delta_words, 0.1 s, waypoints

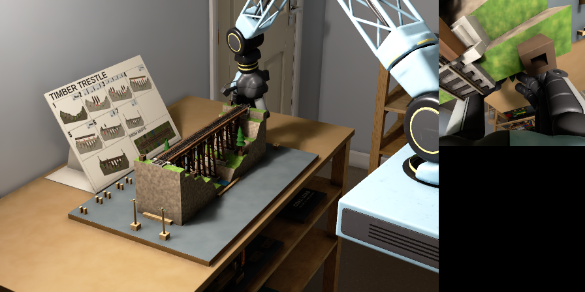R 105 739 1790, 12 98 13, -50 -5 86, 17, tips 0 -21 176, 30 19 178, 0 19 178, -30 19 178. Base. Camera 834, 0 42 91, 100 1 0

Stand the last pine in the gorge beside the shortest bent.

R tipaway 0 close 10t500506500i500494500m500495500r500495500 B500500500
